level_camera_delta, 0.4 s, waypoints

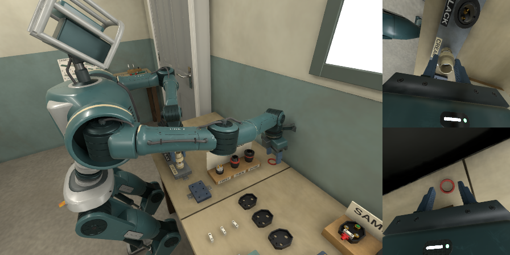R 323 564 625, 17 98 5, 26 0 -97, 56. L -94 517 606, 0 100 0, 84 0 55, 39. Base. Camera 598, -4 53 85, 100 8 0

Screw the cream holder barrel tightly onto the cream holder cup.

R500500500 L500510500500501500492 B500500500
